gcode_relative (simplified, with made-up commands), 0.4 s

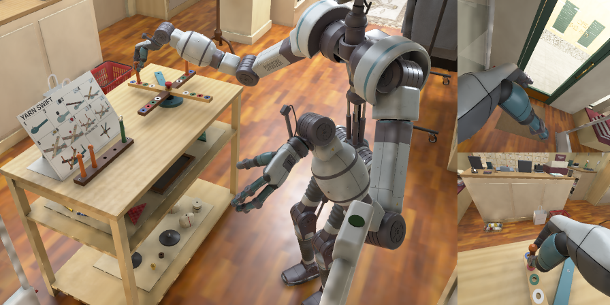R 595 -913 144, 42 10 -90, 15 -99 -4, 2, tips 22 41 153, 24 72 154, 9 55 79. L 620 341 383, 70 -44 -57, -47 -87 10, 119, tips 21 14 152, 30 -130 154, 6 -130 154. Base. Camera 1030 1157 1182, -33 -72 -61, -91 41 1

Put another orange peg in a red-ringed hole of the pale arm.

T1 G91 G1 X1.2 Y-0.9 Z-3.5 A0.3 B0.4 C0.0 S0.0
